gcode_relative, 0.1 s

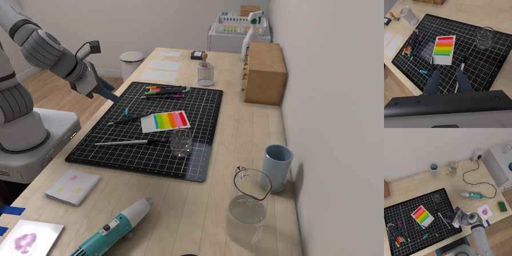R 434 1 212, 39 55 -73, 60 -76 -26, 36. Camera 801 -666 590, -15 81 -57, 98 19 1

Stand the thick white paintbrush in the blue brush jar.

G91 G1 X-2.8 Y1.8 Z-15.3 A-2.6 B1.6 C-2.2 S35.8
